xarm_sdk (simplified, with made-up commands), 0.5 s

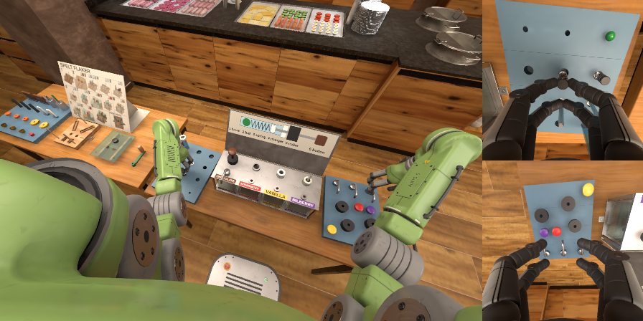R 494 -378 236, 0 0 -100, 4 100 0, 46, tips 18 -31 147, 18 31 146, -18 31 146, -18 -31 146. L 463 416 81, 0 0 -100, 4 100 0, 12, tips 18 14 146, 18 -14 147, -18 -5 143, -18 7 143. Base. Camera 101 21 833, 52 16 -84, 28 -96 0
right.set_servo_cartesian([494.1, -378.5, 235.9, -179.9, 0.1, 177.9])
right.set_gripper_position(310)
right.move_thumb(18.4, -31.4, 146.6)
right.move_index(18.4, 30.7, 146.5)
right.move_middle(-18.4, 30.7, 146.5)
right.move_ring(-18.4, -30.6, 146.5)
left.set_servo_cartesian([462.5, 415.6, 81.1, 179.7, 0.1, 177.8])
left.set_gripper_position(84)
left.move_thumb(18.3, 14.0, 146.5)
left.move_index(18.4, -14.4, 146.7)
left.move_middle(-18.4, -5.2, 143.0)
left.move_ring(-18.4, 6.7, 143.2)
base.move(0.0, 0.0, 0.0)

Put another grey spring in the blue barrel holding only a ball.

right.set_servo_cartesian([493.8, -379.2, 235.8, -179.9, 0.1, 177.9])
right.set_gripper_position(312)
right.move_thumb(18.4, -31.2, 146.6)
right.move_index(18.4, 31.4, 146.5)
right.move_middle(-18.4, 31.4, 146.5)
right.move_ring(-18.4, -31.4, 146.5)
left.set_servo_cartesian([467.9, 320.7, 175.8, 179.8, -0.1, 177.7])
left.set_gripper_position(0)
left.move_thumb(18.3, 2.5, 141.7)
left.move_index(18.4, 3.5, 139.1)
left.move_middle(-18.4, 1.9, 139.5)
left.move_ring(-18.4, -0.1, 140.1)
base.move(0.1, 0.0, 0.0)
